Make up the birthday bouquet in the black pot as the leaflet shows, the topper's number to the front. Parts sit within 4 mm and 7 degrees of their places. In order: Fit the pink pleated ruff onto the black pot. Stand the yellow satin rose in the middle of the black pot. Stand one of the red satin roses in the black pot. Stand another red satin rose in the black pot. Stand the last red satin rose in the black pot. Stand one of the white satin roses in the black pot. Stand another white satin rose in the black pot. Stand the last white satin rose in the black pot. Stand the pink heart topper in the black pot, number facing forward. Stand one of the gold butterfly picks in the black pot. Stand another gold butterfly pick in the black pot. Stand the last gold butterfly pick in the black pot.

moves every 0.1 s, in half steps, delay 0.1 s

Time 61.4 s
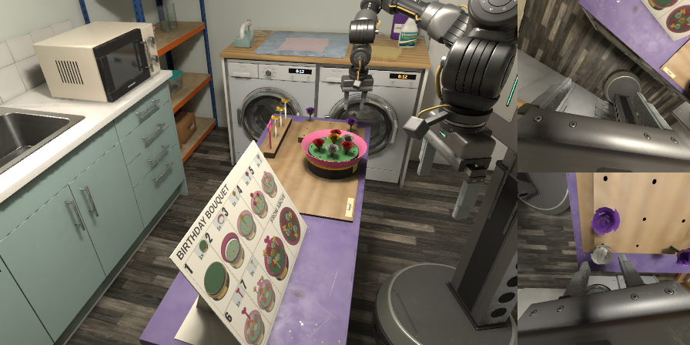C534 R590659585500600510400500500051e609561627 L580601375500600500488500599110e640523360

hold
hold
R501518502
R500536500
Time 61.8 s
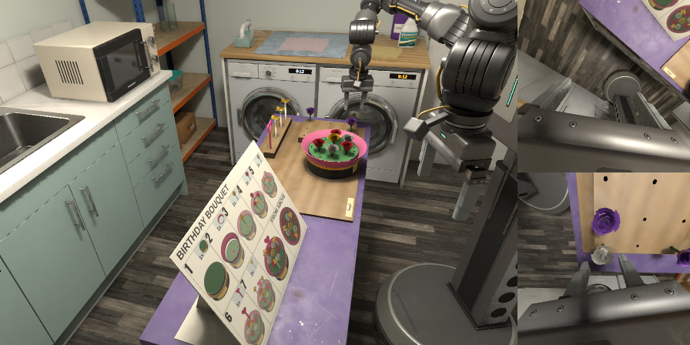C534 R590659585500599510400500500051e609561627 L580601375500600500488500599110e640523360

R500548500e488542499
R500546500500500500470e487542498
R501532502e493528499
R500512500501500502500e495510498
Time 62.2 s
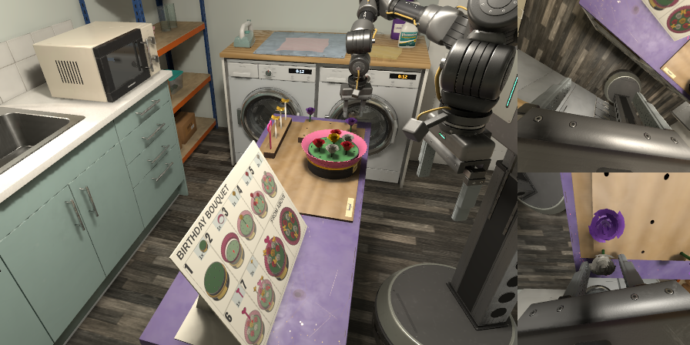C534 R590667585501599510400500501045e607568627 L580601374500600500488500599110e640523360

Re497504499
R500500500
R498486501
R498464501
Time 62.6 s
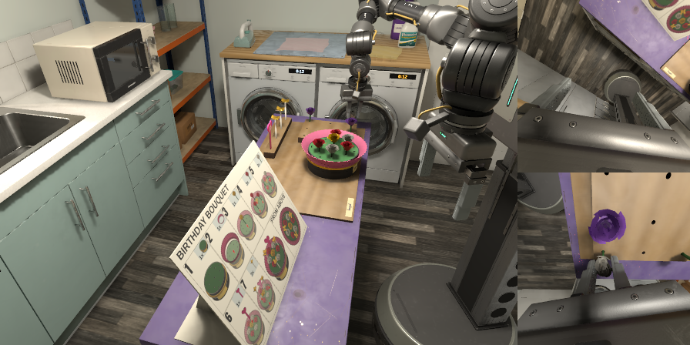C534 R590667585500599511400500500025e606569627 L580601374500600500488500599110e640523360

R499438498500498500500
R500422496500496500500
R491408482500490500497e511442492
R478404466500486500500e496430475
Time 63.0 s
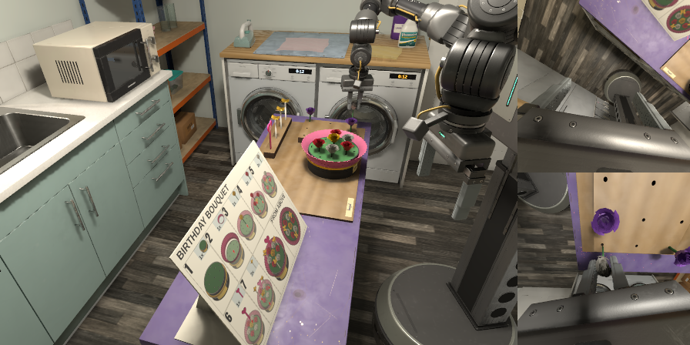C534 R589656584499599510400499499023e609564628 L580601375500600500488500599110e640523360

R459416443500478500500
R445436425501470497500
R436460412501462497500
R432476405500456500500
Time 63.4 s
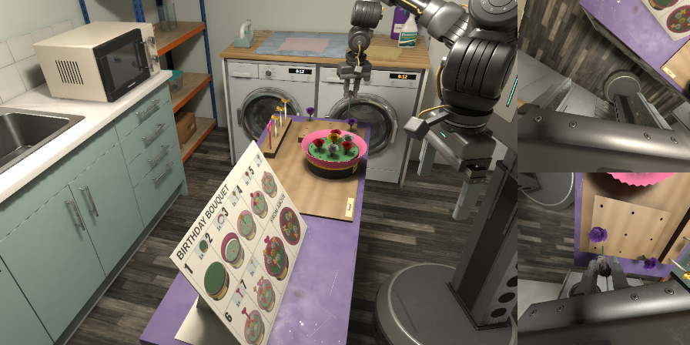C534 R581641573498599511402500483023e605551620 L580601375500600500488500599110e640523360

R432484405500454500500
R432484405498452501500e443474408
R431484403498452501500
R431484403498456501500
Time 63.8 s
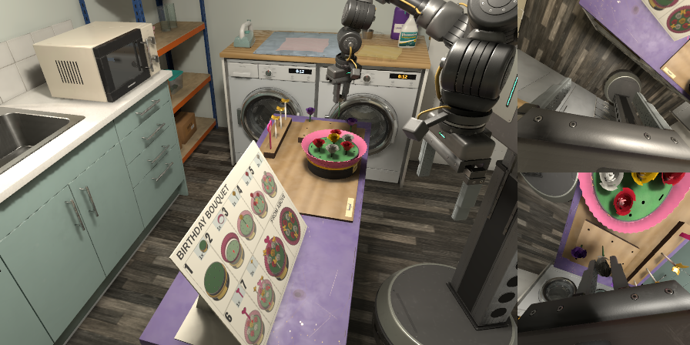C534 R568637555495599510411500454023e592545603 L580601375500600500488500599110e640523360

R431486403500462500500
R433494407500470500500
R444522423500478500500
R461550444498484501500
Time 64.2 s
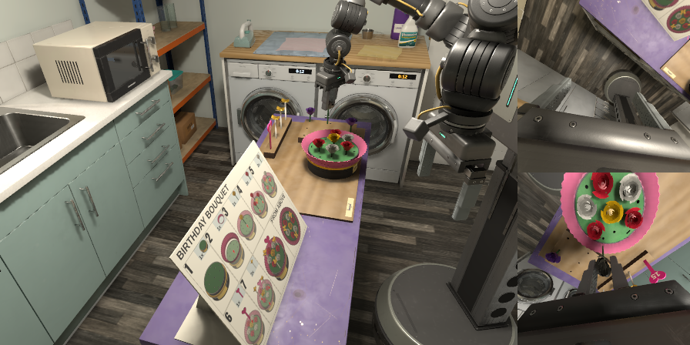C534 R555636537494599508425501434023e583543585 L580601374500600500488500599110e640523360

R478556471499490503500
R493544490
R501524502
hold
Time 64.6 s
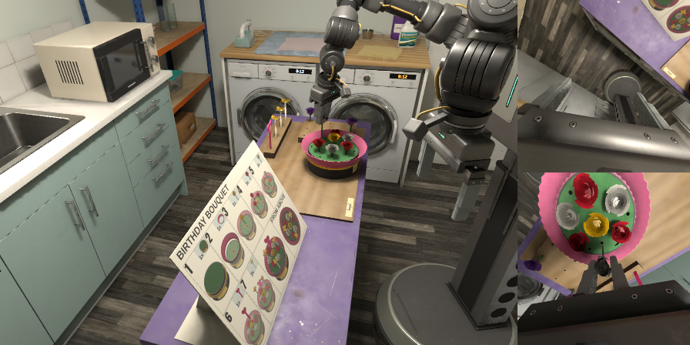C534 R551645531493599508429500430023e578549577 L580601375500600500488500599110e640523360

hold
hold
hold
R499510503
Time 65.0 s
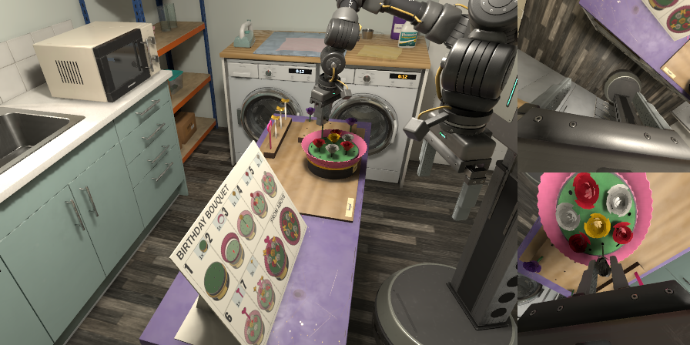C534 R552645531492599508429500430023e577550577 L580601374500600500488500599110e640523360

R498520505
R500530504e495514498
R499534503
R501542502
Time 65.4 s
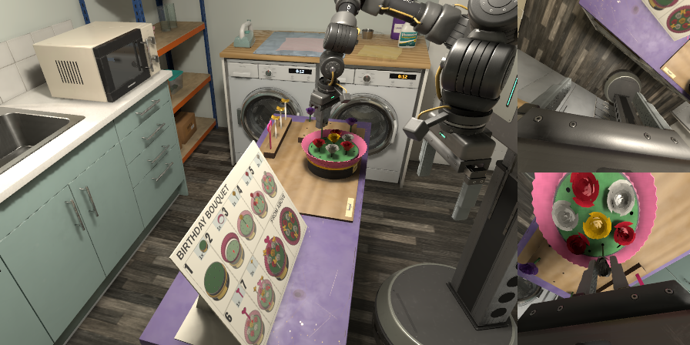C534 R552649532492599508429500430023e577552577 L580601375500600500488500599110e640523360

R500548500
R500550500
R500544500
R500528500
